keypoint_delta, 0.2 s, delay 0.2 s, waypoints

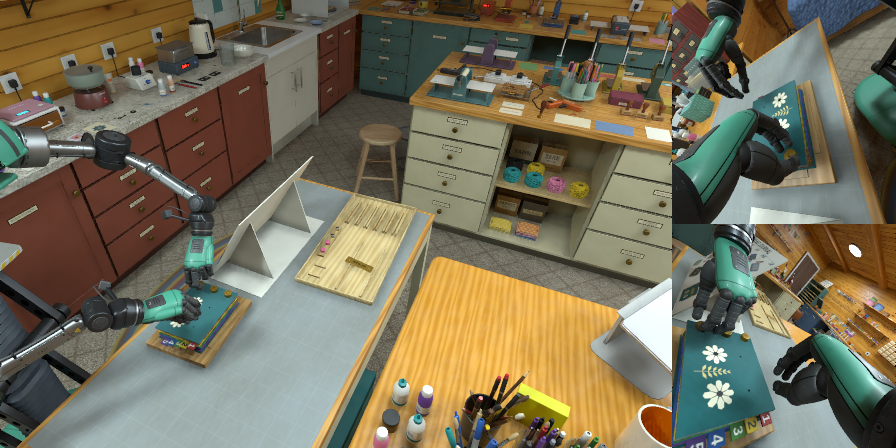R -356 849 712, 36 91 21, 76 -41 50, 5, tips 15 36 125, 23 56 126, 6 56 126, -10 40 66, -21 39 60. L -381 891 880, 1 100 1, 6 -1 100, 15, tips 23 -33 124, 24 -64 124, 5 -63 125, -9 -41 58, -22 -41 53. Base. Camera 977, 1 61 79, 100 -1 0

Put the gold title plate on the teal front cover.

R500500500503498503496502498t500501500i500499500m500499500r500500500l500499499 L499470500502499512500500488t494508501i500497501m501494500r499500505l500501504 B500500500
